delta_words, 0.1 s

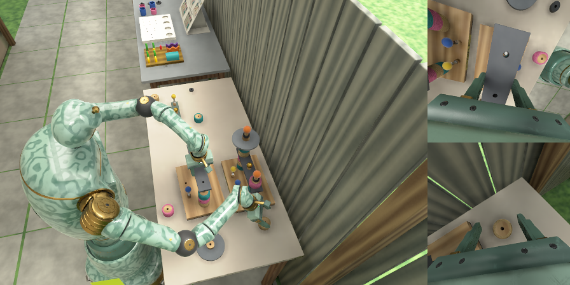R 240 1212 535, 63 77 -10, -16 0 -99, 78. L -60 1090 694, 0 100 0, -97 0 -26, 55. Base. Camera 1309, 0 79 62, 100 0 0

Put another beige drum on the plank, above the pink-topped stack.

R left 1 down 32 near 1 ccw 1 L right 1 down 13 near 1 tipaway 0 close 13 B500500500
